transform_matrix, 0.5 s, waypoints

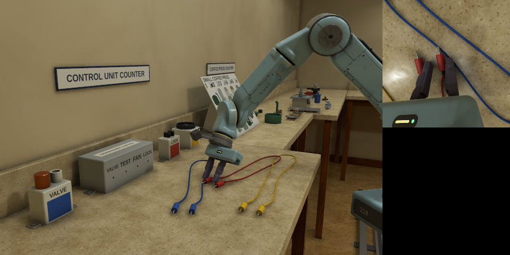R 636 -138 17, 46 30 -84, 55 -84 0, 25. Camera 867 686 336, -21 -95 -21, -98 22 0
matrix: 0.699 0.548 0.459 0.636 0.460 -0.836 0.299 -0.138 0.548 0.002 -0.837 0.017; gripper: 0.025

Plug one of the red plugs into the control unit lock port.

matrix: 0.699 0.549 0.458 0.636 0.460 -0.836 0.300 -0.137 0.548 0.000 -0.837 0.016; gripper: 0.000
